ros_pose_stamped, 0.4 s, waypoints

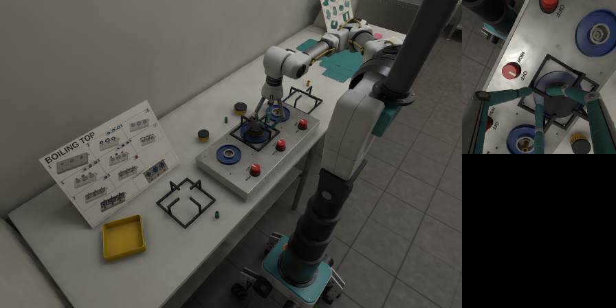R 370 -157 154, 0 0 -100, 100 0 0, 30, tips 0 -21 200, 18 11 199, -18 11 200. Base. Camera -93 636 946, 43 -52 -73, -76 -65 1
pose: {position: {x: 0.3696, y: -0.1569, z: 0.1540}, orientation: {x: -0.708, y: -0.707, z: -0.003, w: 0.000}}
gripper: {position: 0.0298}
thumb: {thumb_x: 0.0000, thumb_y: -0.0212, thumb_z: 0.1996}
index: {index_x: 0.0185, index_y: 0.0110, index_z: 0.1994}
middle: {middle_x: -0.0182, middle_y: 0.0108, middle_z: 0.1997}
base: {forward: 0.0000, left: 0.0000, turn_left: 0.000}

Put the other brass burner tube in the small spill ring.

pose: {position: {x: 0.3999, y: -0.3234, z: 0.1480}, orientation: {x: -0.708, y: -0.706, z: -0.001, w: -0.001}}
gripper: {position: 0.0299}
thumb: {thumb_x: 0.0000, thumb_y: -0.0213, thumb_z: 0.1995}
index: {index_x: 0.0185, index_y: 0.0112, index_z: 0.1993}
middle: {middle_x: -0.0182, middle_y: 0.0109, middle_z: 0.1996}
base: {forward: 0.0001, left: -0.0001, turn_left: 0.000}
